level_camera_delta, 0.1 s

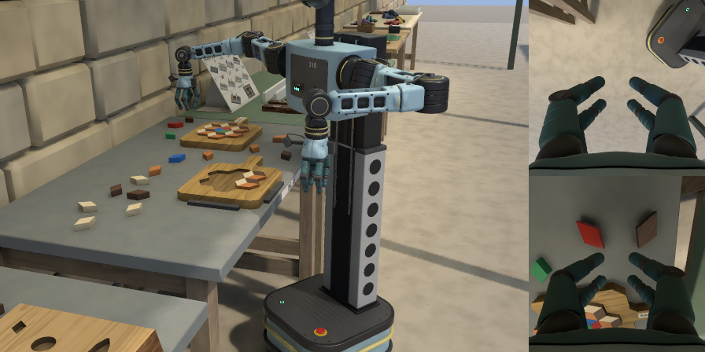R -340 583 2429, 0 100 -1, 52 1 86, 31, tips 19 -24 131, 19 23 131, -19 24 131, -19 -24 131. L 127 556 1411, 0 100 0, 34 0 94, 31, tips 18 24 131, 19 -24 131, -19 -24 131, -19 24 131. Base. Camera 672, 0 35 94, 100 1 0

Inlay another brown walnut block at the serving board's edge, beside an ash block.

R494514554501528500500t500500500i500500500m500500500r500500500 L500500500t500500500i500500500m500500500 B500500500
